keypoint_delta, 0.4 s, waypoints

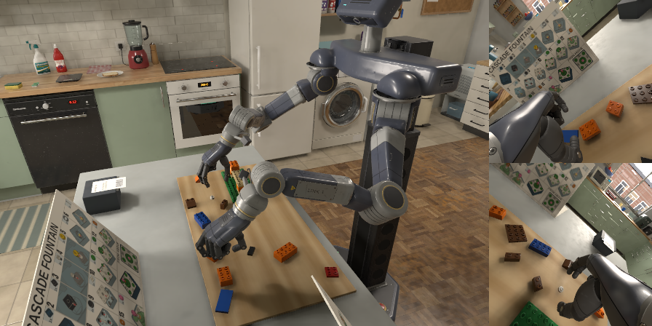R -116 611 1008, 2 100 0, -92 2 -38, 55, tips 15 12 124, 24 82 125, 6 82 125, -10 41 64, -22 40 58. L -72 601 634, 0 100 0, 96 0 28, 31, tips 15 -15 108, 16 -79 109, 6 -43 74, -10 -40 66, -21 -39 60. Base. Camera 699, -1 47 88, 100 3 0

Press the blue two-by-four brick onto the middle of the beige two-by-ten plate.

R458519375490501507507500494t500500500i500500500m500500500r500500502l501499502 L500500499495501500504501502t500500500i500500500m500500499r500500500l500500500 B500500500
